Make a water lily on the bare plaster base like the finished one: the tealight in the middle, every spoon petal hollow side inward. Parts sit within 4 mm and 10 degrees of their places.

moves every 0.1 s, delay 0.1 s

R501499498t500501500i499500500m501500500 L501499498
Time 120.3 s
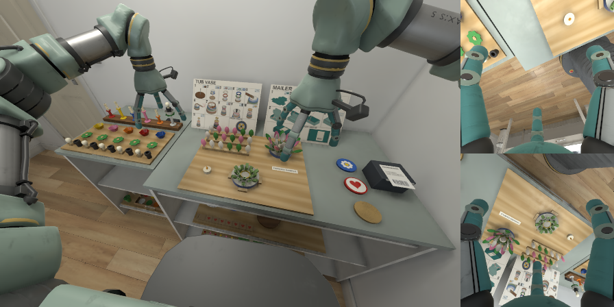C543 R545562322500600500401500515142t500418647i571541647m429541647e604521288 L440571367500600500599500485142t500582647i571459647m429459647e403528309 E509543

R500500499t500509500i492496500m508496500
R498501500t500512500i490494500m510494500
R498502500t500511500i491494500m509494500
R498501500t500508499i491495499m509495499 L500498499
Rt500506500i491495500m509495500
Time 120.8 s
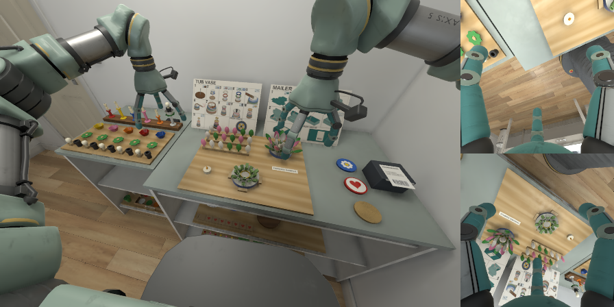C543 R544562322500600500401500515125t500429647i561535647m439535647e604521289 L440571367500600500599500485142t500582647i571459647m429459647e403528309 E509543

Rt500505500i491495500m509495500
Rt500506500i490494500m510494500 L501498498
Rt500507500i490494500m510494500
Rt500508500i490494500m510494500
